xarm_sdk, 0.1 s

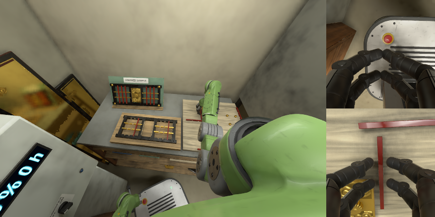R 475 -516 816, 0 0 -100, 49 87 0, 17, tips 18 -17 147, 18 16 147, -18 16 147, -18 -16 147. L 159 157 492, 0 0 -100, 0 -100 0, 0, tips 18 9 146, 18 -4 146, -18 -6 146, -18 7 146. Base. Head -22 50. Camera 102 -30 1499, 59 -24 -77, -38 -92 0
right.set_servo_cartesian([474.8, -516.3, 815.5, 180.0, 0.1, 150.7])
right.set_gripper_position(112)
right.move_thumb(18.4, -16.6, 146.8)
right.move_index(18.4, 16.0, 146.8)
right.move_middle(-18.4, 16.2, 146.6)
right.move_ring(-18.4, -16.1, 146.7)
left.set_servo_cartesian([158.7, 156.6, 492.1, -179.9, 0.1, 0.0])
left.set_gripper_position(0)
left.move_thumb(18.4, 8.6, 145.9)
left.move_index(18.4, -4.4, 146.3)
left.move_middle(-18.4, -6.4, 146.0)
left.move_ring(-18.4, 6.7, 146.0)
base.move(0.0, 0.0, 0.0)
head.move(-22.4, 50.3)

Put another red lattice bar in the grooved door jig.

right.set_servo_cartesian([474.8, -516.6, 801.4, 180.0, 0.3, 150.7])
right.move_thumb(18.4, -16.7, 146.8)
right.move_index(18.4, 15.5, 146.8)
right.move_middle(-18.4, 15.6, 146.5)
right.move_ring(-18.4, -16.2, 146.7)
left.set_servo_cartesian([158.8, 156.5, 492.1, -180.0, 0.1, 0.0])
left.move_thumb(18.4, 5.7, 144.6)
left.move_index(18.4, -0.7, 144.8)
left.move_middle(-18.4, -2.8, 144.5)
left.move_ring(-18.4, 3.4, 144.1)
